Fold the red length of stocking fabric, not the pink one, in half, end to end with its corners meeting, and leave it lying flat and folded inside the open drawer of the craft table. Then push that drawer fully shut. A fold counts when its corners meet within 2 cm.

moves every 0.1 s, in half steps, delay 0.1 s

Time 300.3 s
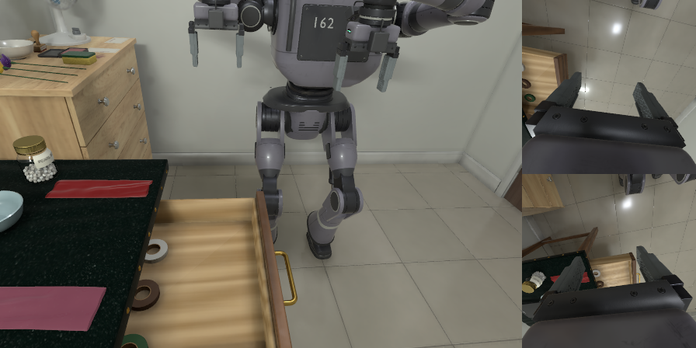C534 R478549441501600500599499511094e429494494 L559550418499600499599501510094e624507449

hold
R498500499500502500500
R495498494498506499500
R487496485496516495500
R475494476495528494500
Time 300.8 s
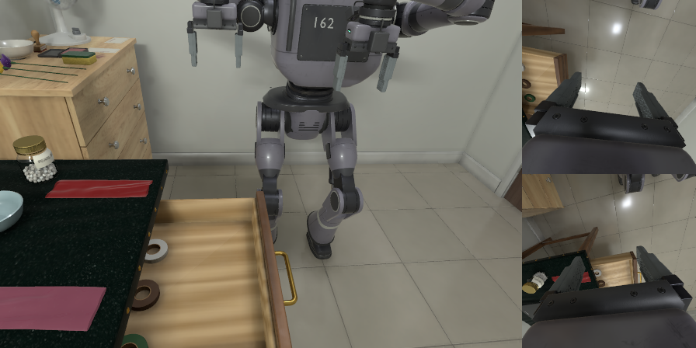C534 R476549439502600499600498505094e428495494 L559550418499600499599501510094e624507449

R464492468493538490500
R456492462492548487500e485528516
R444494458494558485500e485532516
R435498453493566482500e483544515
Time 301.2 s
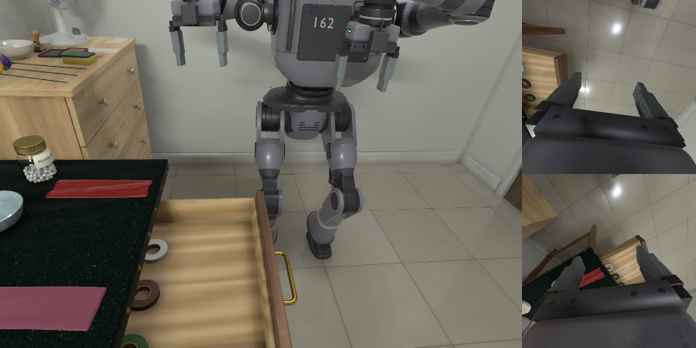C534 R467547431510599492594488469094e425502498 L559550418499600499599501510094e624507449

R426508451496574479500e483552512
R421516452499578474500
R418528453503582472500
R421542452509584472500e492568491
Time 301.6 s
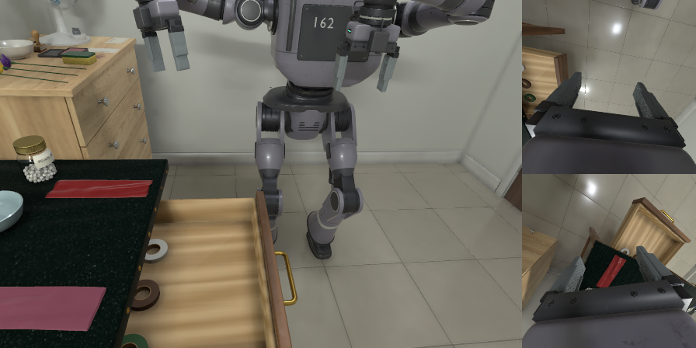C534 R450551421521596482557473423094e422515499 L559550418499600499599501510094e624507449

R428554453513584472500e500566477
R438566453519584472500e501568468
R451576452523582473500e509564459
R466580449528578476500e517558448
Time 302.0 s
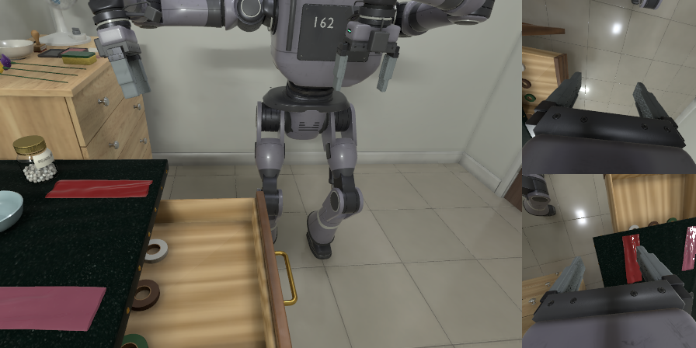C534 R436565411529593480494480402094e422530493 L559550418499600499599501510094e624507449

R479580449532574481500e524552438
R492576448532572487500e528538436
R502568448532568491500e532526434
R509556449531562496500e538518431
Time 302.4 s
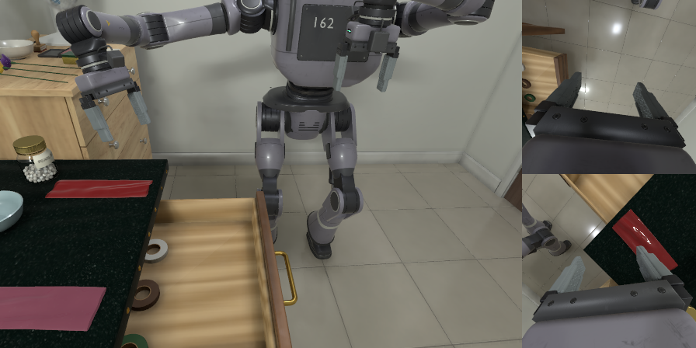C534 R434582399530594486443506418094e428539478 L559550418499600499599501510094e624507449

R513542450530558503500e542506431
R512528454527554508500e541494433
R510514457523550513500e542484439
R506502459518546516500e540480447
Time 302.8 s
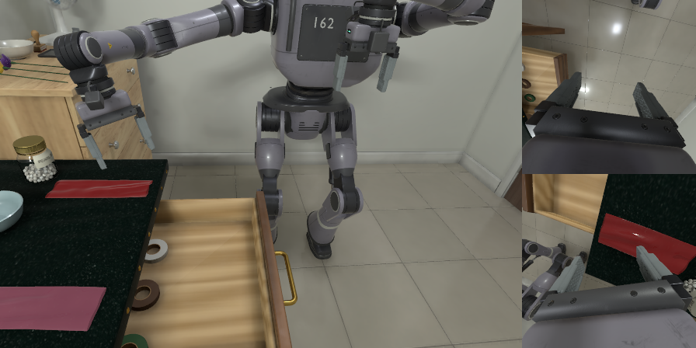C534 R436588390523597494417517447094e435539466 L559550418499600499599501510094e624507449

R503490462514542518500e539476452
R499482469511538516500e537474458
R497478475508534516500e531472466
R496478479505528516500
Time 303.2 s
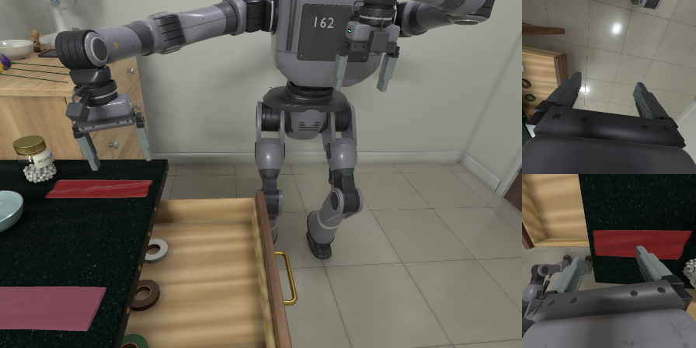C534 R436585383510600499403509477094e444534455 L559550418499600499599501510094e624507449

R496478482502522514500
R495482486501516508500
R496490492501510506500
R498496499
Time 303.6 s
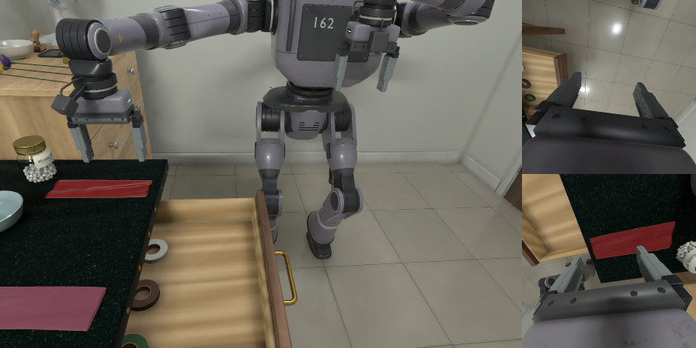C534 R434581379500600500400500493094e450530450 L559550418499600499599501510094e624507449

hold
R500500500
hold
R500500500500500500460
R508510503500500500460
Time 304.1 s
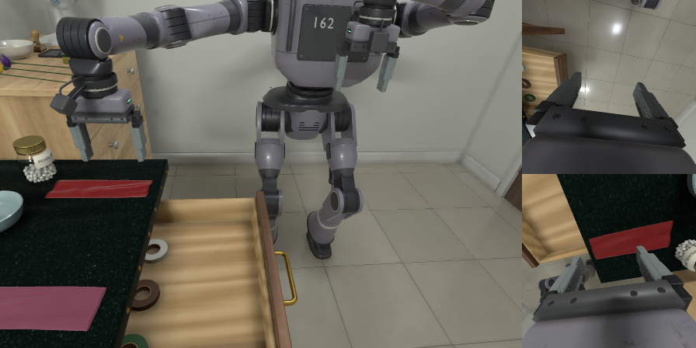C534 R434580379500600500400500493094e449530450 L559550418499600499599501510094e624507449

R517522508500500500460
R523530510
R526532509500498500460
R526534509500498500462
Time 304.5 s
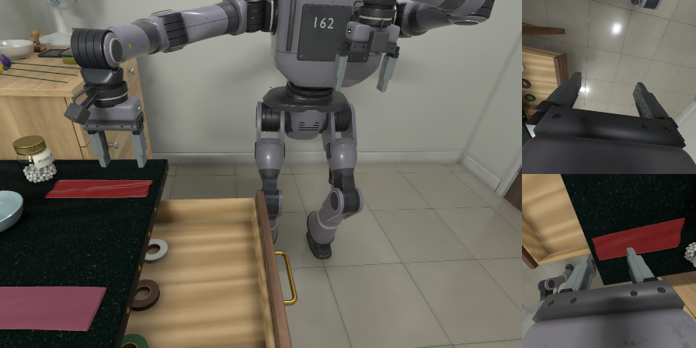C534 R438586381500600500400500493054e447532452 L559550418499600499599501510094e624507449

R526534509
R521532509
R515530507
R508530503500498500500
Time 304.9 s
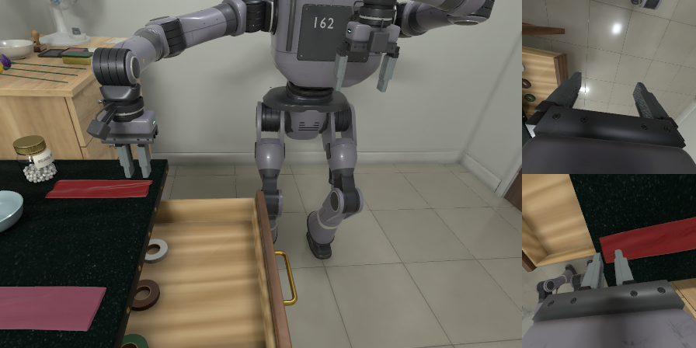C534 R444593383500600500400500492024e444536455 L559550418499600499599501510094e624507449

R504528501
R503524500
R500522500
R500520500
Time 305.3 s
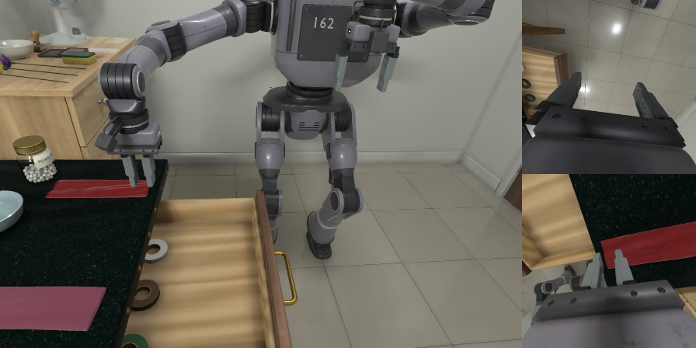C534 R445599383500600500400500492024e445539455 L559550418499600499599501510094e624507449

R500518500
R500516500
R500516500
R500512500
